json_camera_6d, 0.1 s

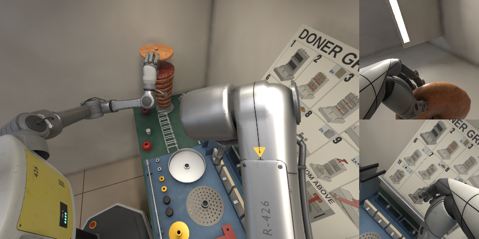R 142 75 442, 4 66 75, 88 -37 28, 104, tips 9 -10 133, 25 112 135, 7 113 135, -11 113 131. L -125 -322 891, 8 -85 52, -1 52 86, 13, tips 16 -34 133, 30 -62 135, 6 -64 135, -11 -65 131. Base. Camera 899, -4 -66 -75
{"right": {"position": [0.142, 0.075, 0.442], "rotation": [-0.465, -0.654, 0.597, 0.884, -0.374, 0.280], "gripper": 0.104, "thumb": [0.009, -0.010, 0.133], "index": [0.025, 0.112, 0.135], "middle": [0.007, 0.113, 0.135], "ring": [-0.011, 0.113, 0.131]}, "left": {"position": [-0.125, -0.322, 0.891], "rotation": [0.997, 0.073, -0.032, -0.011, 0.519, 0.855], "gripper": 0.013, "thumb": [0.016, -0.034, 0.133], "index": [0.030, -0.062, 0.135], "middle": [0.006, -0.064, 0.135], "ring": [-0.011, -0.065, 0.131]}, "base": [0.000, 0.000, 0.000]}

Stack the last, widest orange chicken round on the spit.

{"right": {"position": [0.142, 0.075, 0.442], "rotation": [-0.465, -0.655, 0.595, 0.884, -0.374, 0.280], "gripper": 0.104, "thumb": [0.009, -0.010, 0.133], "index": [0.025, 0.112, 0.135], "middle": [0.007, 0.113, 0.135], "ring": [-0.011, 0.114, 0.131]}, "left": {"position": [-0.123, -0.301, 0.916], "rotation": [0.997, 0.074, -0.029, -0.013, 0.511, 0.859], "gripper": 0.000, "thumb": [0.015, -0.070, 0.118], "index": [0.022, -0.046, 0.127], "middle": [0.006, -0.053, 0.129], "ring": [-0.011, -0.057, 0.128]}, "base": [0.000, 0.000, 0.000]}
